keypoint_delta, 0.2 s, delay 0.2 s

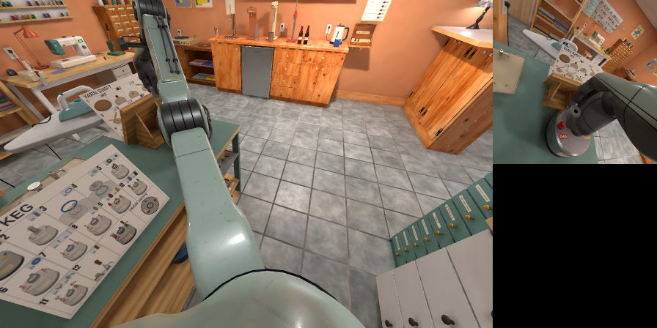R -365 262 685, -2 100 3, -73 -3 68, 20, tips 19 37 149, 31 76 150, 7 76 149, -13 52 67. Base. Head 21 45. Camera 637, 0 71 71, 100 0 0

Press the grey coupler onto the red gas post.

R501500501490499509511500489t502514496i499491497m501495498r500499500 B556503561
